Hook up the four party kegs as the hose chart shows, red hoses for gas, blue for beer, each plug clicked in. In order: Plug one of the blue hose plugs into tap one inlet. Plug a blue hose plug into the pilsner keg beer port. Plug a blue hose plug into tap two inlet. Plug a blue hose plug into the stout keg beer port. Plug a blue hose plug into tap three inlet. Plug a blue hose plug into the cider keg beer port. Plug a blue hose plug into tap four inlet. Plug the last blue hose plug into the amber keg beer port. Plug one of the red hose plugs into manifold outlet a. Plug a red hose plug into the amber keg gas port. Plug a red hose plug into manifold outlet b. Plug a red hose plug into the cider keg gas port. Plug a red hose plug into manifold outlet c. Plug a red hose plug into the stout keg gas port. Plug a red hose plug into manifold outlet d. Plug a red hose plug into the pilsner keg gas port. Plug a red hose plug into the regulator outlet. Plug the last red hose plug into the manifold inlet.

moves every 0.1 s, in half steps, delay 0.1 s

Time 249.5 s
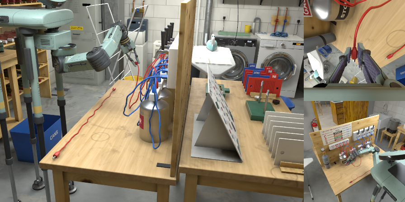C521 R482610699544587522417549474017e441586603

R527430380478502477500
R524432378472506477500e427474461
R522436372464510476500e426464468
R517440370457514478500e427458476
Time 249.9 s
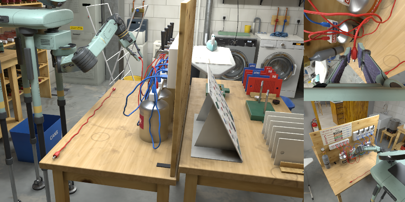C521 R487596674558581508425557466017e426585592

R512446367448514478500e427460481
R509452370445514480500e428460486
R507456371441512484500e427464487
R506460373438510487500e427468490
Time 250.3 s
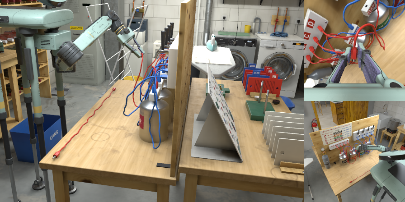C521 R490585647569568476430554453017e411577587

R506468376435504490500e422482488
R509476381434496491500e423502483
R517488390432486490500e424532476
R526504406434476488500
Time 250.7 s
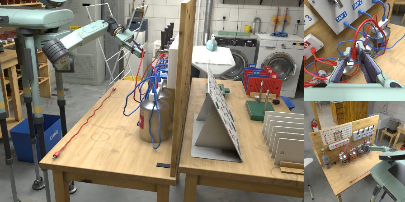C521 R491579622573546449433532433017e395574584

R551530432440464486500
R572548459445454486500
R581552475459466489500
R577544482475484491500
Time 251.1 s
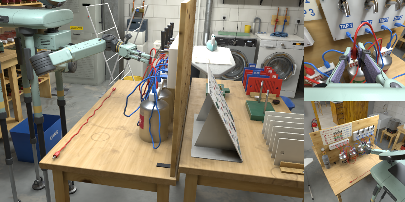C521 R502585608588518456454504411017e381588579

R565538490487494493500
R548536496493498496500
R528528498
R516520502
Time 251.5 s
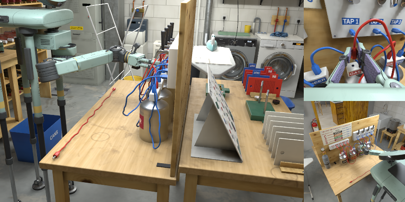C521 R514592606590511457457498410017e387596577

hold
hold
hold
hold
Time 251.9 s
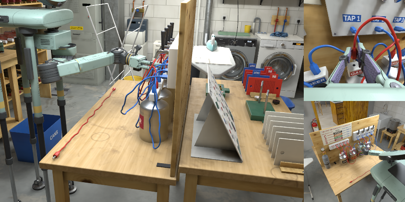C521 R515594606590510458458498409017e388597577

hold
hold
hold
hold
R500488500
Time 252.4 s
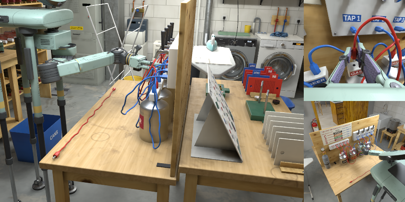C521 R515594606590510458458498409017e389597577

R500472500
R501454501
R503444503
R506446503
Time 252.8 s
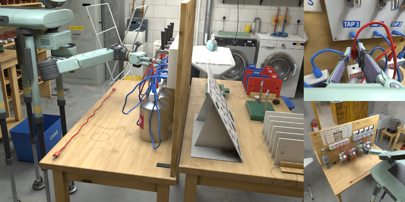C521 R515589606590511457457498410017e388594578

R510456502
R510474502
hold
hold
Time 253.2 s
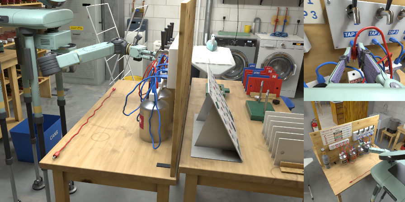C521 R515581606590511457457498410017e389589579

hold
hold
hold
hold
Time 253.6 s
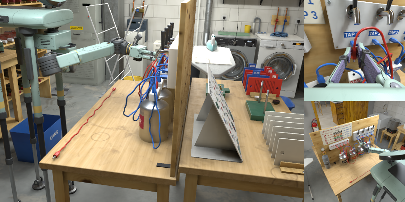C521 R515581606590511457457498410017e389589579

hold
hold
hold
R506516503
R507534502
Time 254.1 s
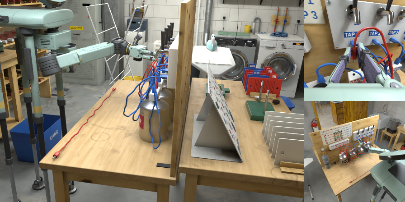C521 R515581606590511457457498410017e389589579

R511552500
R516560499
R514556500
R508544500
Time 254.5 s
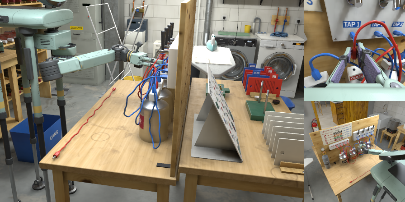C521 R517591606590510457457498410017e390595578

R496526501
R489514503
R490508504
R496504501
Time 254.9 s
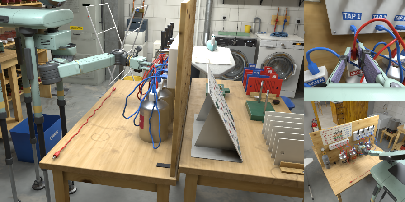C521 R515596606590510458458498409017e389598577

hold
hold
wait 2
R500506500497498500500
R499510501
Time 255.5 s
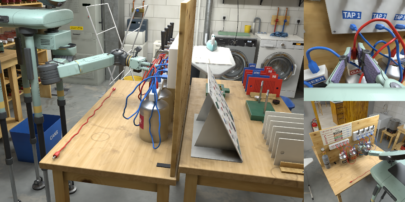C521 R515596606590511458458498409017e389598577

R499512501497500500500
R499512501
R500512500
R500508500
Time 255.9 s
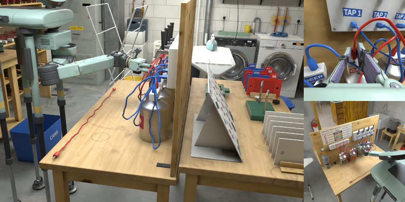C521 R515598606590510458458496409017e388600577

R501506499
hold
hold
R501508499501500501500
R501514499
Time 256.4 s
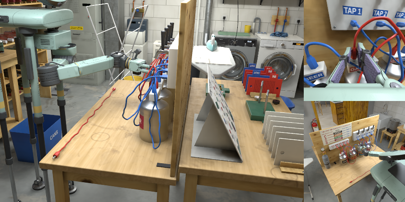C521 R515599606590510458458496409017e388600577

R503518500
R503522500501500504500
R503520500
R503524500503500506500
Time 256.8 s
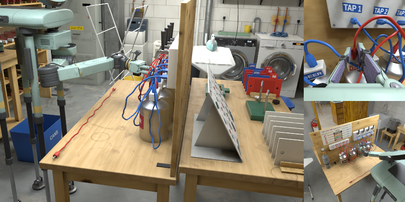C521 R515600606590510458458496409017e388601577

R503528500504500507500
R503530500
R501524499
hold
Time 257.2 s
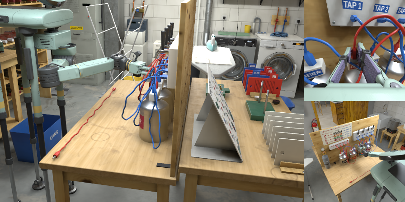C521 R515602606590510458458496409017e388602577

hold
R503512500501500504500
R500500500500500500510
R500498500
hold
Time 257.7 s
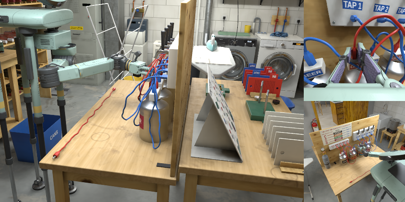C521 R515602606590510458458496409019e388602577

hold
hold
hold
R490498504
R477496511501500501500
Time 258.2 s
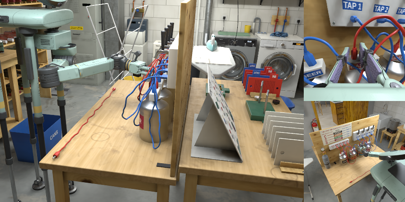C521 R515602606590510458458496409027e388602577

R457490522507498507500
R443484527514500514500
R437474524521510527500
R434468521526518542500
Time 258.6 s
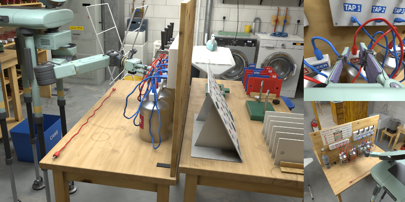C521 R507600610590516459459499409027e383598577

R436470522531520550500
R433474528540518550500
R432484542546518545500
R435494559546518536500e526456516
